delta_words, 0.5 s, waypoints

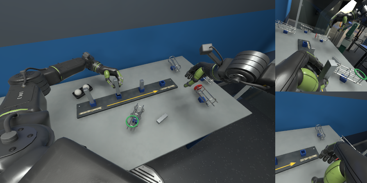R 228 336 363, -39 90 17, 39 -1 92, 50, tips 15 14 124, 21 80 126, 4 79 125, -12 80 121, -28 82 109. L -116 426 419, 37 49 -79, -92 9 -38, 15, tips 16 -31 124, 21 -61 126, 4 -61 125, -12 -55 121, -28 -56 109. Base. Camera 1386, 0 75 66, 100 0 0

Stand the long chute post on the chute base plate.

R right 0 open 1t500500500m500501501r500500500l500500500 L left 2 down 12 near 1 tipleft 1 close 15t503483495i500511497m501505498r500500500l500500500 B500500500
